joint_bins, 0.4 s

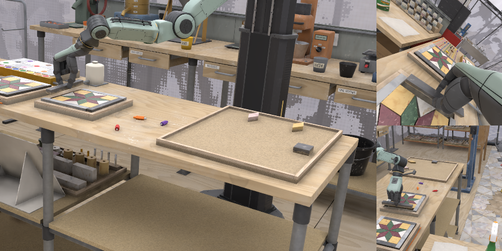R joints 16 45 50 -33 -73 60, 770 -295 70, 1 -3 -100, 31 -95 3, 7, tips 19 37 149, 21 73 150, 8 54 76, -13 52 67. Torso joints 714. Base. Camera 1836 1289 535, -71 -63 -31, -68 73 8

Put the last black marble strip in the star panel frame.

126 132 113 126 133 144 0 128 128 128 128 128 128 128 128 128 128 128 128 128 128 128 128
